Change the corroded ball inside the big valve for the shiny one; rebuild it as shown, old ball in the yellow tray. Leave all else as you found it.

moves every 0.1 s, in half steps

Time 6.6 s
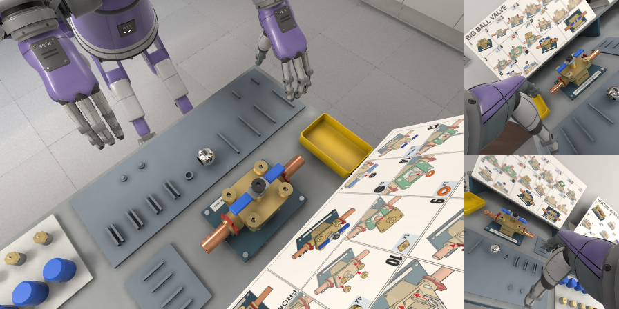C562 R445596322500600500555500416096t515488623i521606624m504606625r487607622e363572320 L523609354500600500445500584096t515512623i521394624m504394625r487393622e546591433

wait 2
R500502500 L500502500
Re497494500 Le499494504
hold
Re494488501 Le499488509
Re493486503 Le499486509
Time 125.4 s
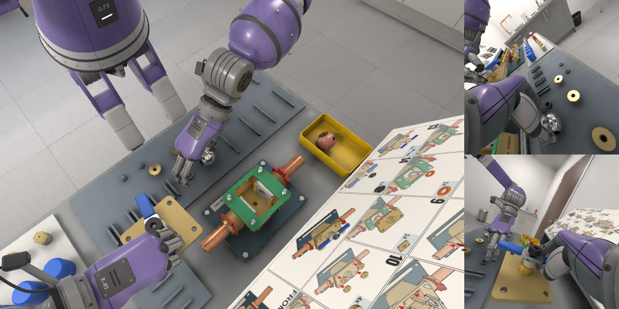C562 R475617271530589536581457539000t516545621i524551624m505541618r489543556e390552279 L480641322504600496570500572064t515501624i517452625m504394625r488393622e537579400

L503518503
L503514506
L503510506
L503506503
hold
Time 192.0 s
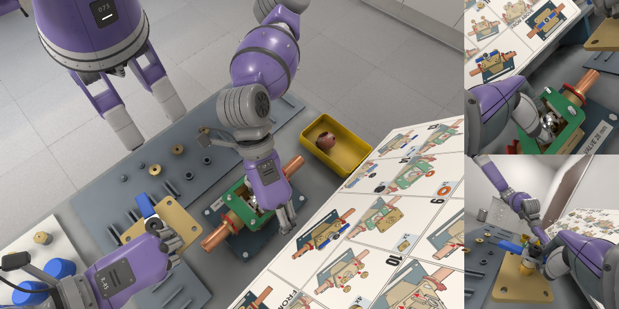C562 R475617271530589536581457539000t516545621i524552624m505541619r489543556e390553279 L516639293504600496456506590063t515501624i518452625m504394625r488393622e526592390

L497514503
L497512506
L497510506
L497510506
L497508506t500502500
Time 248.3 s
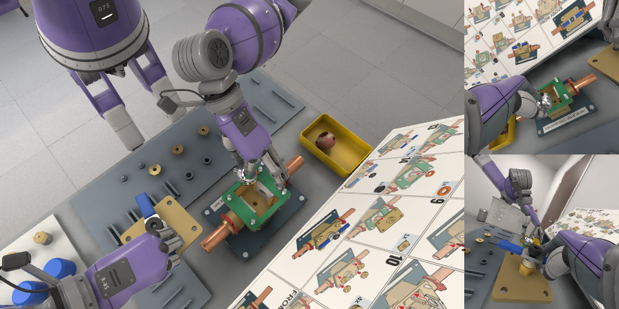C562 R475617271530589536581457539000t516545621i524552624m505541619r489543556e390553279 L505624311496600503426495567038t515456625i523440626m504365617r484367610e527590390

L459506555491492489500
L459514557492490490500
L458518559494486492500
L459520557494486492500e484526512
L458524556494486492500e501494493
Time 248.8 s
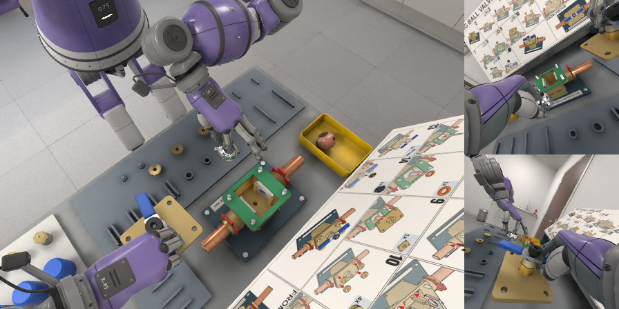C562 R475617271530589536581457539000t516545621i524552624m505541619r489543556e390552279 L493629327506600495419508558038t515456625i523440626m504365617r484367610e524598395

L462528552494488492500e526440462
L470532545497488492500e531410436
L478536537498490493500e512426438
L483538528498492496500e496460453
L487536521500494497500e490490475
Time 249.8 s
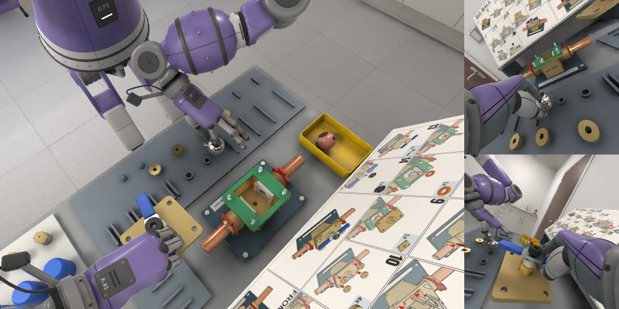C562 R475617271530589536581457539000t516545621i524552624m505541619r489543556e390552279 L486645338513599493414515550038t515456625i523440626m504365617r484367610e526585382

hold
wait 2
L499502501
L499506501
L500510500
L500508500
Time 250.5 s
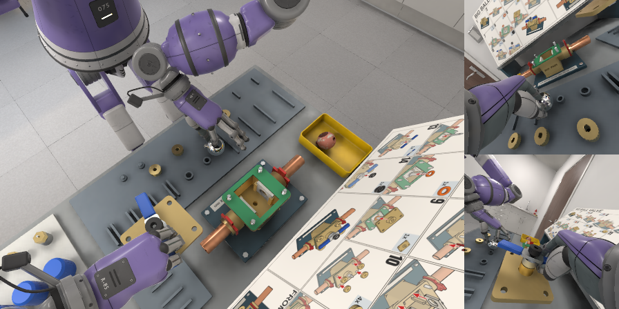C562 R475617271530589536581457539000t516545621i524552624m505541619r489543556e390552279 L486646338513599493414515550038t515456625i523440626m504365617r484367610e525586382

L499506501
L499504501
L499502501
L499502501
hold
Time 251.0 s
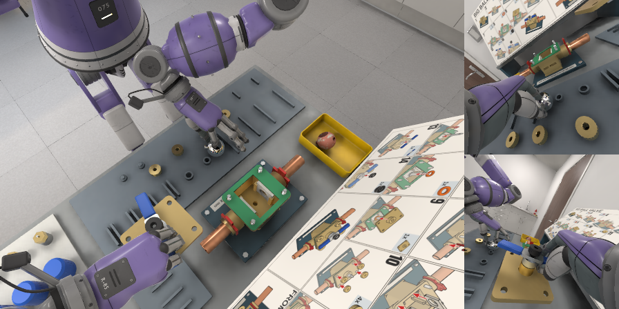C562 R475617271530589536581457539000t516545621i524552624m505541619r489543556e390552279 L486648338513599493414515550038t515456625i523440626m504365617r484367610e525587383

hold
hold
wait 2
Lt500512502i500496500
Lt505505500i498496500r500499499
Lt508504500
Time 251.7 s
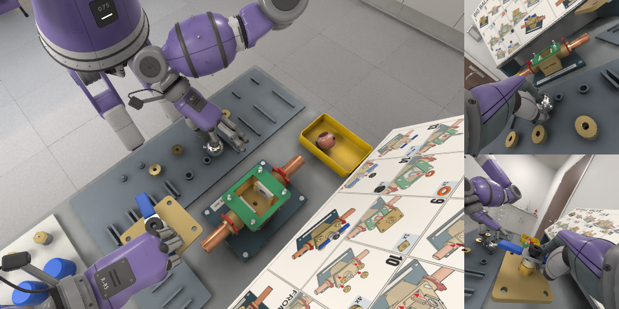C562 R475617271530589536581457539000t516545621i524552624m505541619r489543556e390552279 L486648338513599492414515550046t518462626i521437626m504365617r484367609e525587383

L500500500t504504499i499496500r500499499
Lt499504499i501496500
Lt495509500i502496500
Lt495513501i502496500r500501500
Lt496516501i502496500
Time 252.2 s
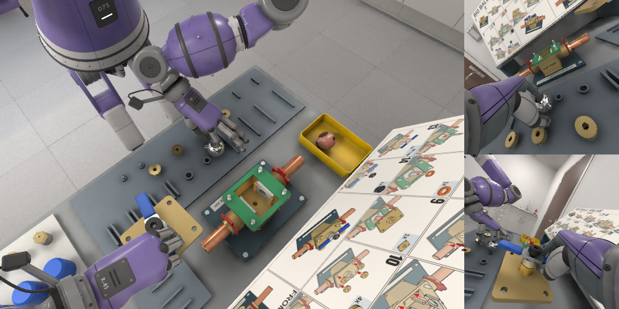C562 R475617271530589536581457539000t516545621i524552624m505541619r489543556e390552279 L486648338513599493414515550060t516474626i523432626m504365617r484367609e525587383

Li501496500
Lt498508501i500495500
Lt498509501i498496500
Lt498506500
Lt498505500i497500500
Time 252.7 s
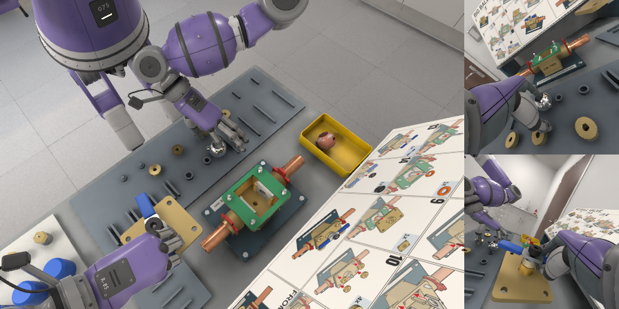C562 R475617271530589536581457539000t516545621i524552624m505541619r489543556e390552279 L486648338513599492414515550072t514483626i522427626m504365617r484367609e525587383

Lt499504500i498503500
Lt499501500i500504500
Lt499499500i501504500
Lt499497500i502501500
Lt499496500
Lt499495500i501499500
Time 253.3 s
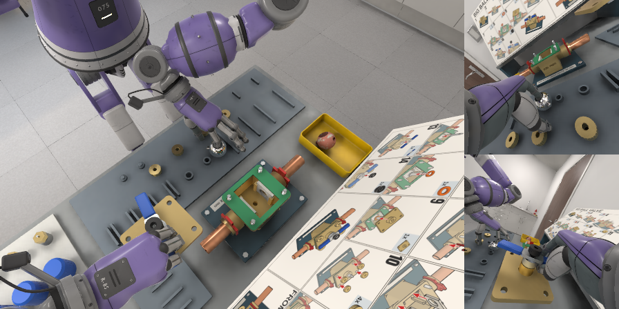C562 R475617271530589536581457539000t516545621i524552624m505541619r489543556e390552279 L486648338513599493414515550069t513482627i522431626m504365617r484367609e525587383

Lt499495500
L501500501
L500494500t499500500
L500488500t498504500
L499484501t501504500i499499500r500499500
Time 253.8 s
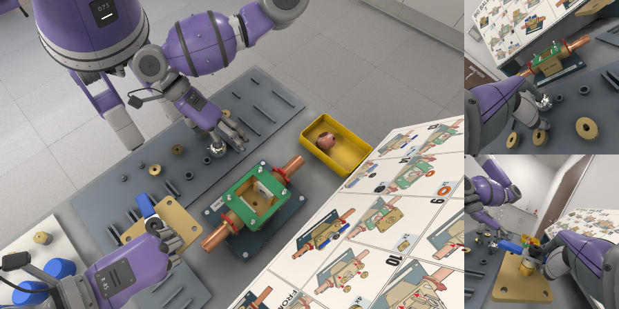C562 R475617271530589536581457539000t516545621i524552624m505541619r489543556e390552279 L486647338513599493414515550066t512478627i522430626m504365617r484367609e525586383

L500480500t502502499
L500476500t503500499
L500472500t502498498r501500499e507480490
L501466501500498500500r501499499e507466480
L501464499r500500499e507454474
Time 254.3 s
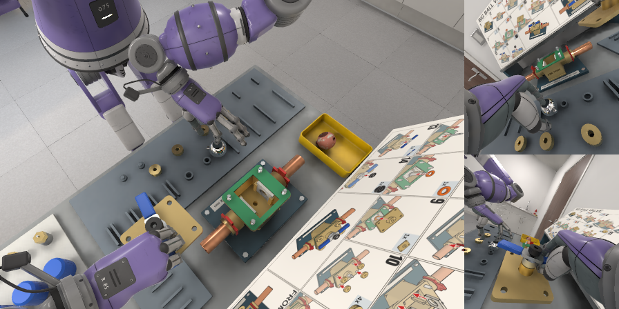C562 R475617271530589536581457539000t516545621i524552624m505541619r489543556e390553279 L486641338513599492414515549068t515480625i521429626m504365617r484367608e527582380

L501462499e507450474
L500466500e505456480
L499474501e503466484
L499484501e501478490
hold
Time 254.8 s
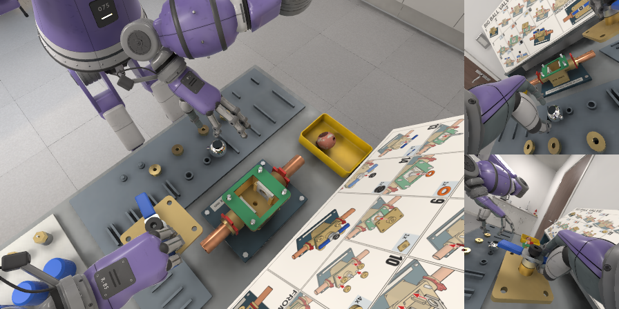C562 R475617271530589536581457539000t516545621i524552624m505541619r489543556e390552279 L486632338513599492414515549067t515479624i521429626m504365617r484367608e527572376

L500498500
hold
hold
hold
Li499499500
Lt500503501i499494501m500508504r500501501
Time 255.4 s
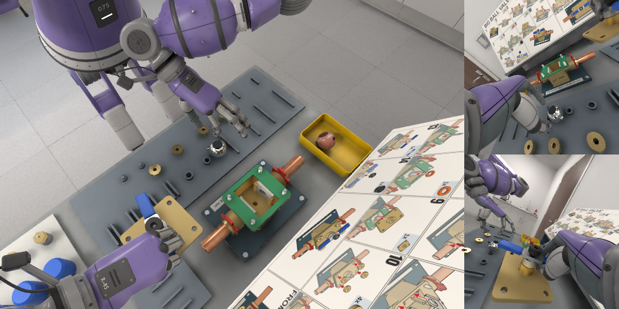C562 R475617271530589536581457539000t516545621i524552624m505541619r489543556e390552279 L486632338513599493414515549068t515479625i521429626m504366617r484367608e527572375

Lt500513501i498484501m500542509r501520510
Lt500521501i496473500m501574490r503570505
Lt500526498i495474497m502575462r505585474
Lt500520497m502544452r505563451
Lt500512497i498493497r503523456
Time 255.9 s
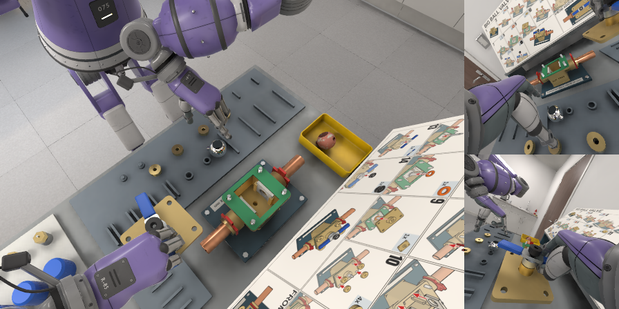C562 R475617271530589536581457539000t516545621i524552624m505541619r489543556e390552279 L486632338513599493414515549066t515507624i516400626m505454588r489456588e527572375

Lr501504480
Lm500501496r500500493
Ri494479488m498494495
Rt502526486m499493495
Ri494478488m499492494
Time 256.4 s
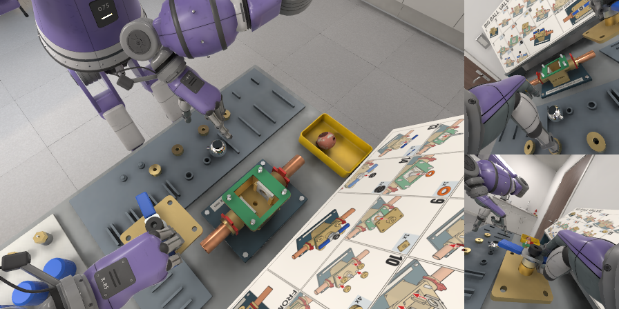C562 R475617271530589536581457539000t516545621i523552624m505542619r489543556e390552279 L486632338513599493414515549070t515512623i515399625m506457574r490459567e527572375

hold
hold
hold
Ri494477487m499493495
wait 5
Rt501526487i494478488
hold
hold
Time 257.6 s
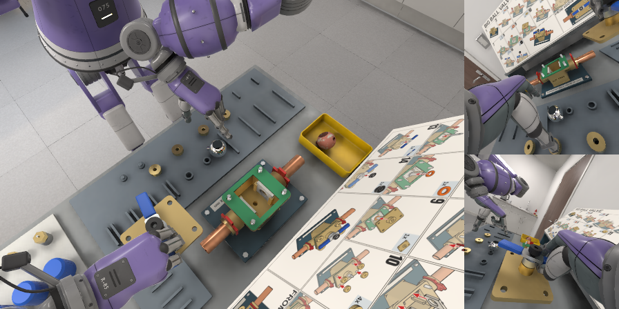C562 R475617271530589536581457539000t516545621i524552624m505541619r489543556e390552279 L486632338513599493414515549070t515512623i515399625m506457574r490459567e527572375

hold
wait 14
L508500500496512510500t500492502i500501501
L517502499494524519500t500486502i500507501
L521502497491530522500t500483501i500511500
L521502497491532522500t500488500i500511500
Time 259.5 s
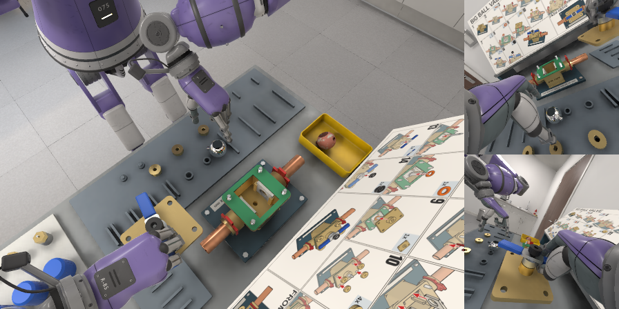C562 R475617271530589536581457539000t516545621i524552624m505541619r489543556e390552279 L489633337501599488421508560053t515499625i515406626m506457574r490459567e535567385

L518500498493530523500t500490500i500509500
L518500498493530523500i500504500e537466587
L520502499491530522500i500504500e529468585
L521504497491530522500i500503500e523474582
L520504496491528525500t500499500i500501500r500500499e515478576
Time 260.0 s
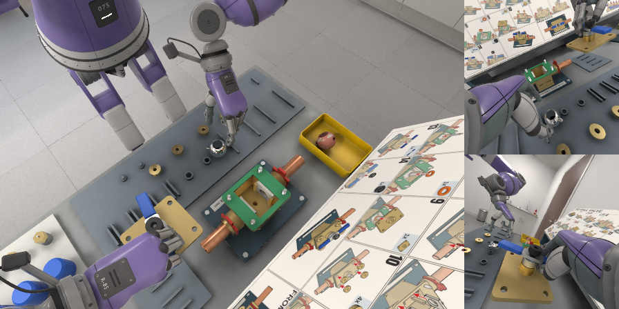C562 R475617271530589536581457539000t516545621i524552624m505541619r489543556e390552279 L493633336478596484440499580038t515489625i515416626m506457574r490459567e544559407

L520504496491528525500t500491499i500508499m500500498r500500498
L518502495491530522500t501500500i500501500m500500499r500501500
L518504495493530523500t501491499i501510499m500500499r500500499
L518504495493530523500t500504500i500497500m500500501r500500501
L518504495493530523500
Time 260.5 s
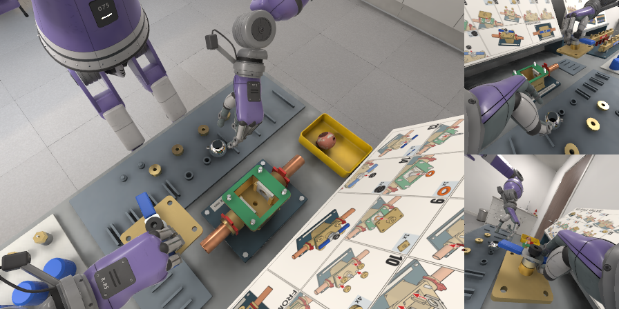C562 R475617271530589536581457539000t516545621i524552624m505541619r489543556e390552279 L497634335454588488464494593028t515483624i516423625m506457573r490460565e546554419

L518502495490530523500
L518502492490530523500
L517504493493528523500
L514504494493528523500t500501500e493482445
L510506495491528522500e493508456
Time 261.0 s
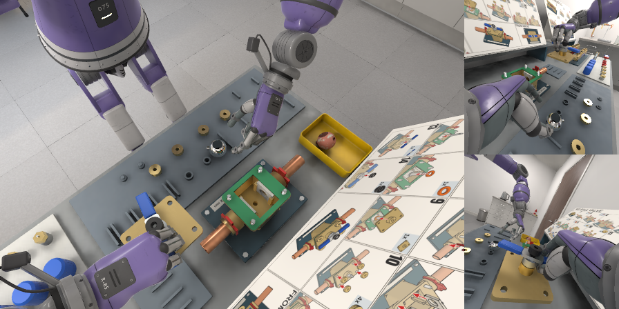C562 R475617271530589536581457539000t516545621i524552624m505541619r489543556e390552279 L501635333435576496491498600037t515488624i515417625m506457574r490460566e545545408

L504512498494526519500e496524469
L496516499498516511500e498532485
L486526501e500536500
L482526500e500536508
Rt500527486 L480524501e500532508
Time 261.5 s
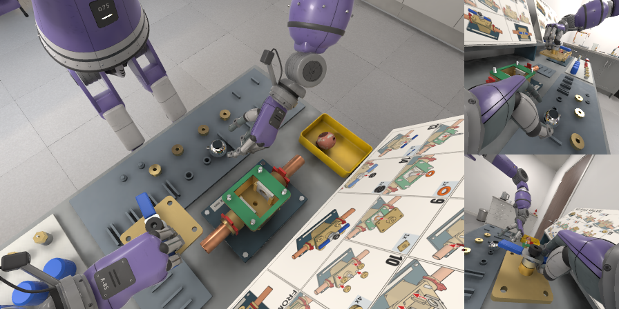C562 R475617271530589535581457539000t516545621i524552624m505541619r489543556e390552279 L499640333428570503504500600037t515489624i515417625m506457574r490460566e544553404

L487514502
hold
hold
hold
hold
L493506499
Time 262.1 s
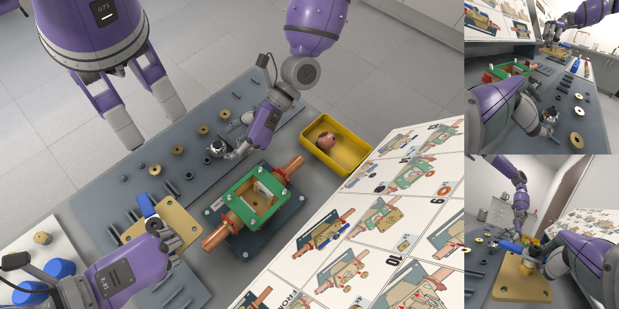C562 R475617271530589536581457539000t516545621i524552624m505541619r489543556e390552279 L498642333428570503503500600037t515489624i515417625m506457574r490460566e544556405

L487514499
L483518501e499526507
L482518502
L483514501
L487512499
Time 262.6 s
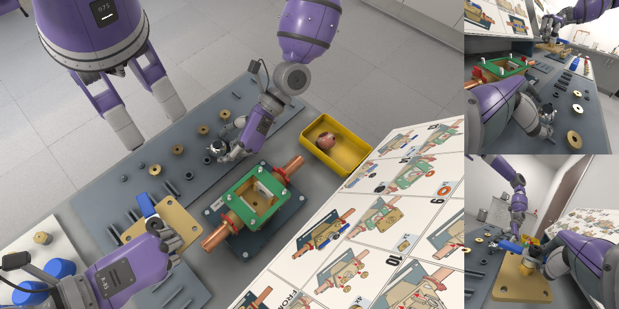C562 R475617271530589536581457539000t516545621i524552624m505541619r489543556e390553279 L493646333428570503504500600037t515489624i515417625m506457574r490460566e544561405

L489510501
L493506502
L496502502
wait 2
Lt500495500i500505500
hold
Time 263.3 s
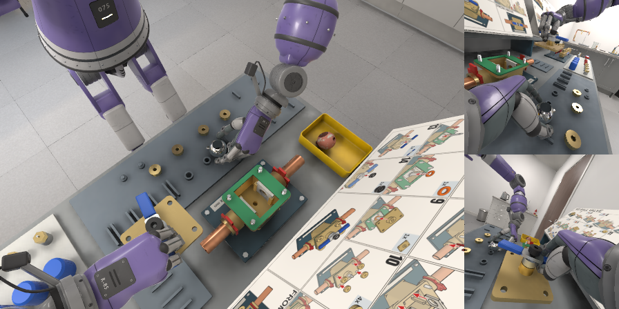C562 R475617271530589536581457539000t516545621i524552624m505541619r489543556e390553279 L492647333428570503504500600036t515488624i515419625m506457574r490460566e543562405

Lt500495500i500505500
Lt500496500i500505500
Lt500497500i500505500
Lt500497500i500505500
Ri494479489 Lt500496500i500499500
Lt500497500i500503500
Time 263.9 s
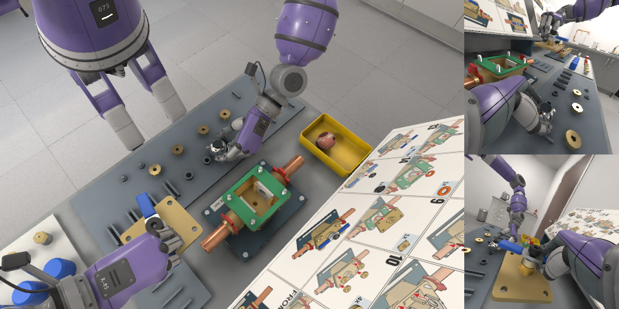C562 R475617271530589536581457539000t516545621i524552624m505541619r489543556e390553279 L492647333428570503503500600026t515482624i515425626m506457574r490460566e543562405

Lt501489498i501512498m500500498r500500498
Lt501482496i502521495m500500497r500500497
Lt501480495i502522494m500500497
Lt501478495i502522494m500500497r500500497
Lm500500497r500500497
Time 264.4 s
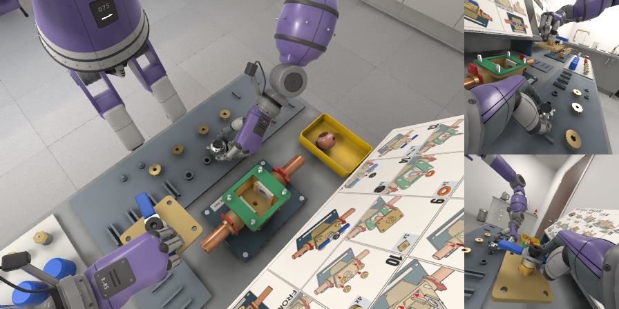C562 R475617271530589536581457539000t516545621i524552624m505541619r489543556e390553279 L492647333428570503504500600023t515480624i515428625m506457570r490460563e543562405

Lm500500497
Lm500500497r500499497
hold
Lm500500497r500499497
hold
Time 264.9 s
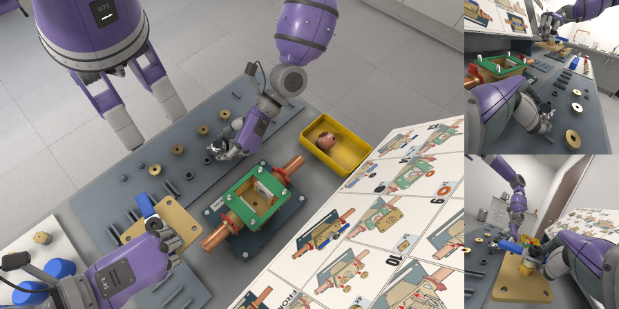C562 R475617271530589536581457539000t516545621i524552624m505541619r489543556e390553279 L492647333428570503504500600024t515481624i514428625m506456565r490458558e543562405

hold
L499492499499500499500m500499498r500499498
L499482499498502496500
L496470496499508489500
L493466493498514482500
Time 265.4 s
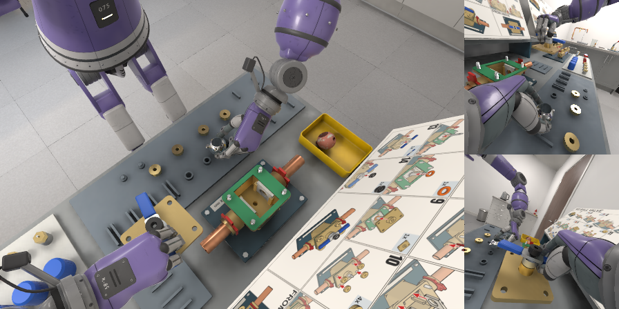C562 R475617271530589536581457539000t516545621i524552624m505541619r489543556e390553279 L492643332433574505507500600024t515480624i514428625m506455563r490457556e544558404

L490472493495516476500
L493482496492518474500
L493488496490520472500
L491490498491520471500
L490492496491522471500
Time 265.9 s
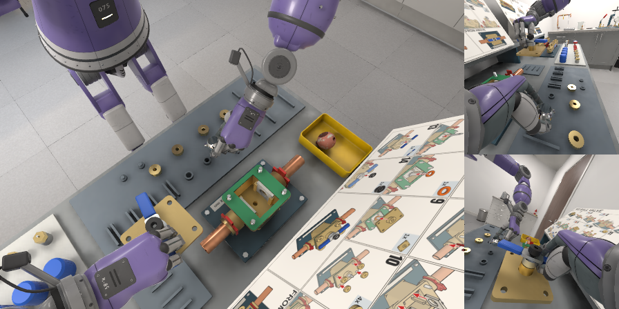C562 R475617271530589536581457539000t516545621i524552624m505541619r489543556e390553279 L491640331452587508523504597024t515480624i514428625m506455563r490457556e542548398

L490492496490522472500
L490492496490520472500
L490492499490520472500
L490494496490520472500
L490494496490520472500
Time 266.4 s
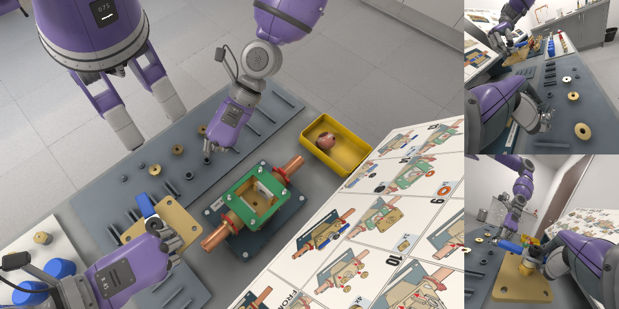C562 R475617271530589536581457539000t516545621i524552624m505541619r489543556e390553279 L489639330480598505544504590024t515480624i514428625m506455563r490457556e539539390

L489494498489520471500
L489496498489520471500t501477494i504521495r500499500
L490498499487520472500
L490498499485520475500e492496488
L492498500481520480500e503508503
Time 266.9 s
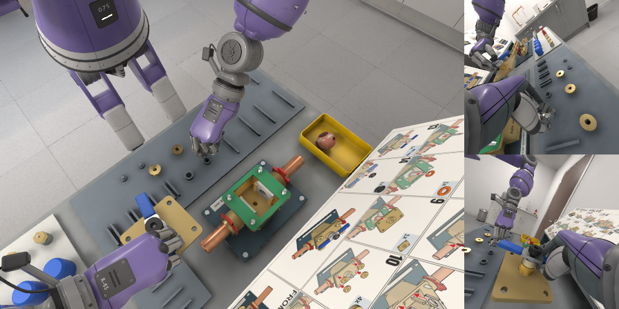C562 R475617271530589536581457539000t516545621i524552624m505541619r489543556e390553279 L487639329503600496559502581023t514480624i516427625m506455563r490457556e534533384

L493498502478520480500
L493498502478520480500
L490502502478520483500
L492500500476520481500e512526514
L493500502475520480500e514532518
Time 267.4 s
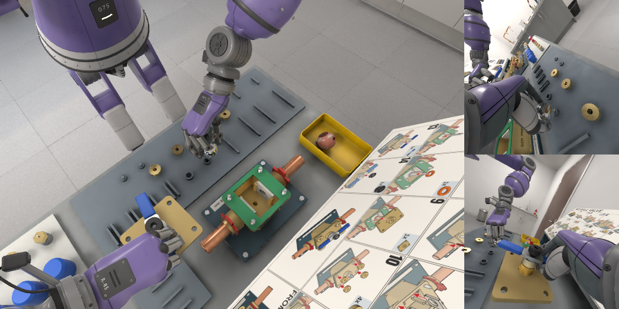C562 R475617271530589536581457539000t516545621i524552624m505541619r489543556e390553279 L486639328517595474573506568023t514480624i516427625m506455563r490457556e536538386

L493502502476520479500e515538522
L492502503478520480500
L493504502478520483500e513544525
L492504500476520481500e516548530
L494504503478520480500t503479495e513546530
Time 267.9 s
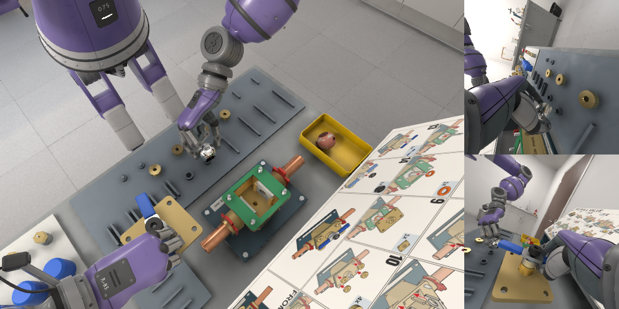C562 R475617271530589536581457539000t516545621i524552624m505541619r489543556e390552279 L485639327527582450585504552023t514480624i516427626m506455563r490457556e540549392

L496502502479520481500
L496508502482516487500e506540524
L497512500488510492500e505538524
L499508501494504495500
L499502501
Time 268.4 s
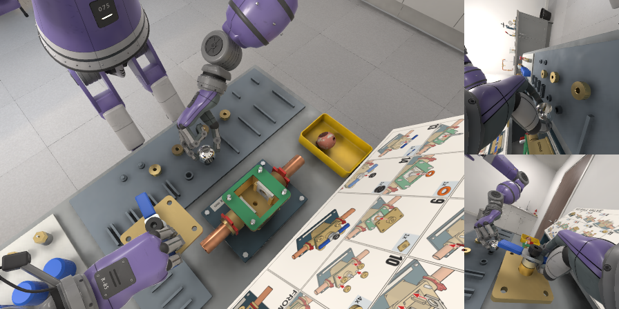C562 R475617271530589536581457539000t516545621i524552624m505541619r489543556e390552279 L484641327529571436591500541024t516480624i516428625m506455563r490457556e542558397

hold
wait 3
L500500503
L500502503e502512513
L499504501e502516515
L499504501e501514511
